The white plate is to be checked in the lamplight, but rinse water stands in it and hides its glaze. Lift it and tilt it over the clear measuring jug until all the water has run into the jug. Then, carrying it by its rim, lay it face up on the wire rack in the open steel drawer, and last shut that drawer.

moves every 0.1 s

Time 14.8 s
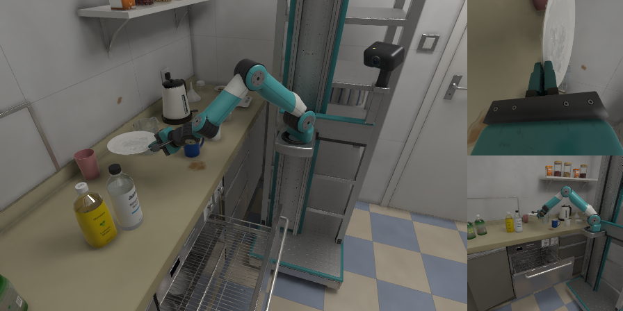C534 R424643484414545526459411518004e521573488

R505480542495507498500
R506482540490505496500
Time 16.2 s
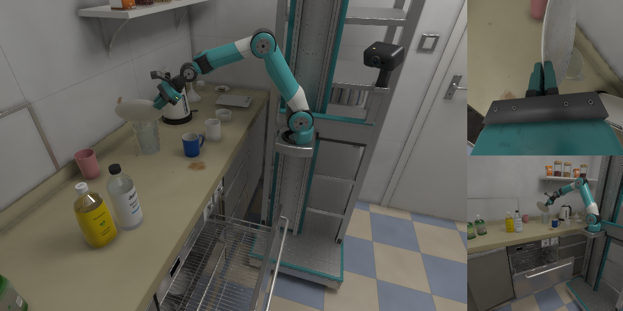C534 R424616515427566480448466579004e533556524

hold
hold
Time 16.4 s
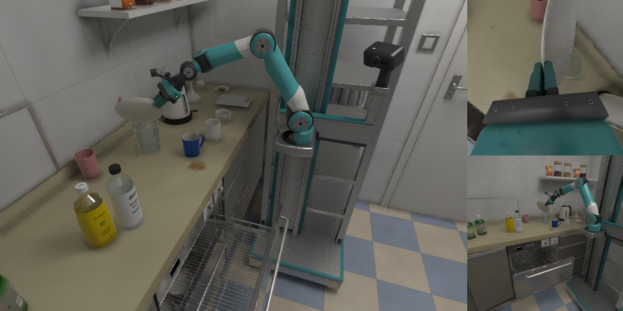C534 R424615515427565479449469580004e533556525

hold
hold
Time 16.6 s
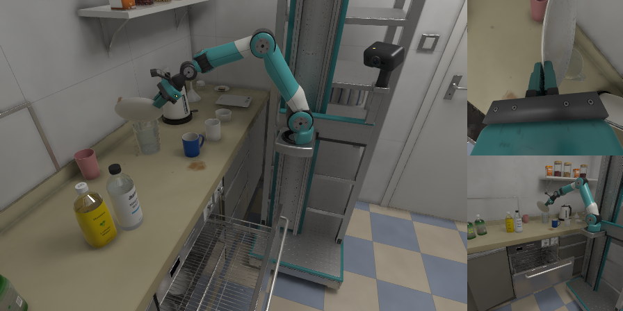C534 R424615515427565479449469580004e533556525

hold
hold
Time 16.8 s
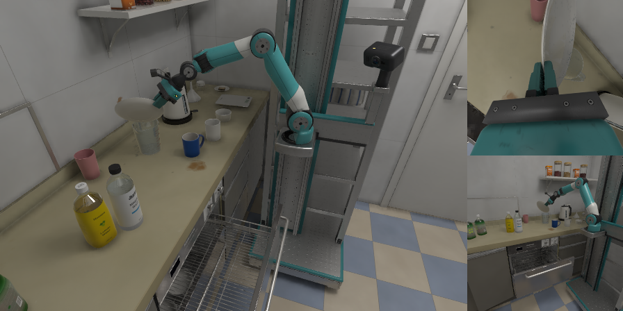C534 R424615515427565479449469580004e533556525

hold
hold
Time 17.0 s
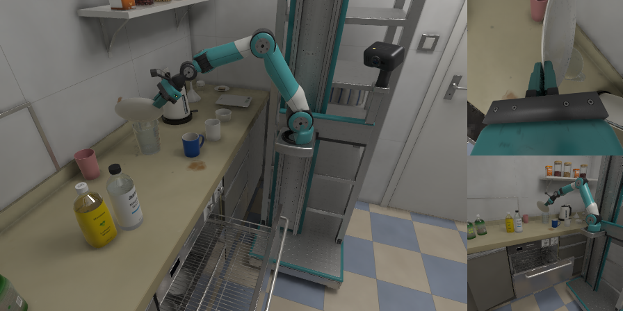C534 R424615515427565479449469580004e533556525

hold
hold
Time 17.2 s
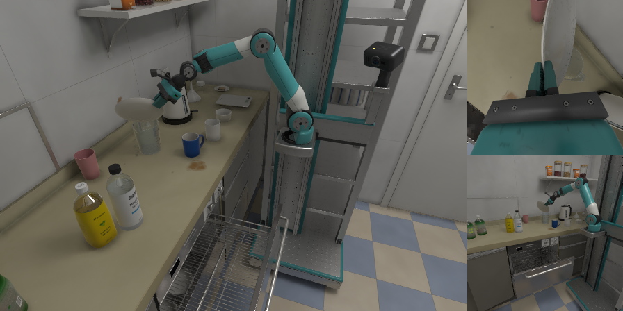C534 R424615515427565479449468580004e533556525

hold
hold
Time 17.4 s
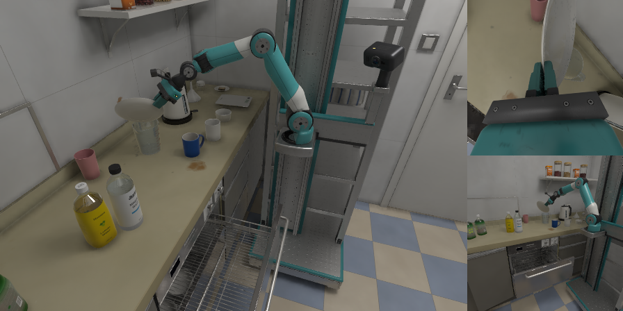C534 R424615515427565479449468580004e533556525

hold
hold
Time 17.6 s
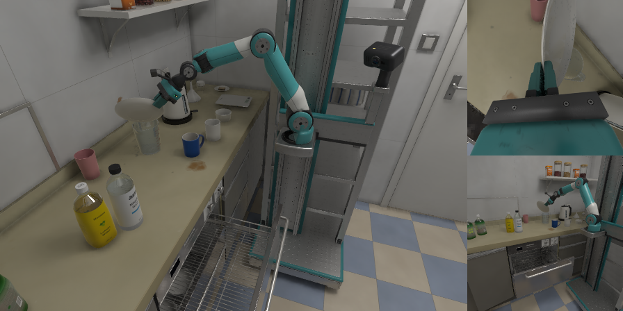C534 R424615515427565479449468580004e533556525

hold
hold
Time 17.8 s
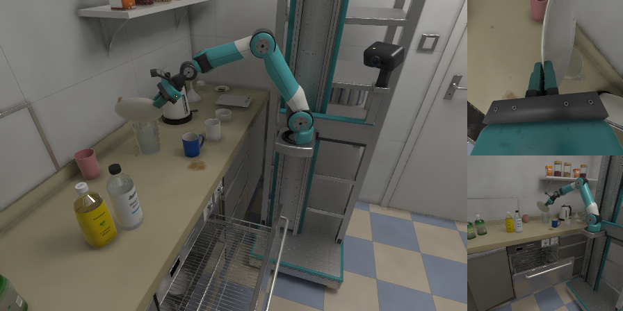C534 R424615515427565479449468580004e533556525

hold
hold
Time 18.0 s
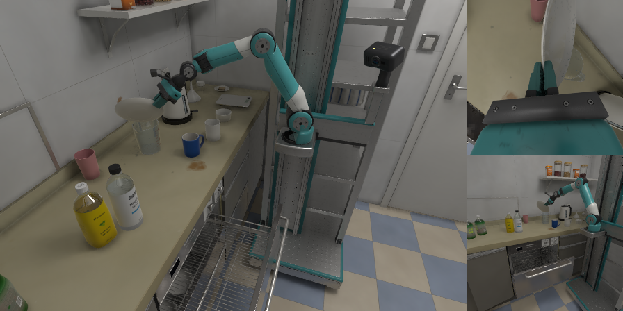C534 R424615515427565479449468580004e533556525

hold
hold
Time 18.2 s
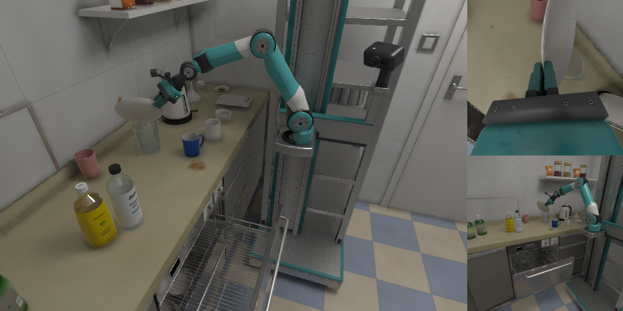C534 R424615515427565479449468580004e533556525

hold
hold
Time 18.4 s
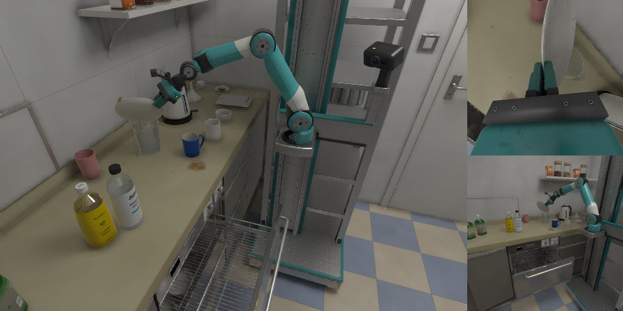C534 R424615515427565479449468580004e533556525

hold
hold
